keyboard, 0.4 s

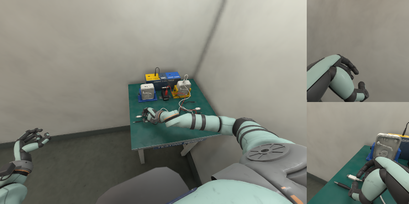R -42 553 337, -65 75 -10, -21 -5 98, 5, tips 15 27 90, 15 52 92, 5 36 63. L -402 416 186, 39 19 90, 91 4 -41, 12, tips 14 -22 91, 15 -56 92, 5 -36 62. Base. Head -21 45. Camera 1386, 3 77 64, 100 -4 0

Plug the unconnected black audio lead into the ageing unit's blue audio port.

R> d2 f3 s5 k2 e1
